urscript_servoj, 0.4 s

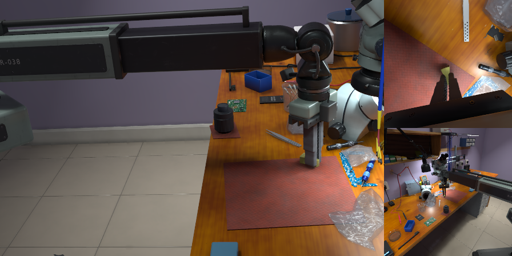R joints 47 260 0 -90 37, 581 -573 779, 0 0 -100, 99 11 0, 7. Torso joints 535. Camera -205 -1208 1327, 54 73 -42, 78 -62 -9
servoj([0.8224, 0.260, -0.0013, -1.5677, 0.6403])
rq_move(239)
set_torso([0.535])

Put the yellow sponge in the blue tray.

rq_move(236)
set_torso([0.568])
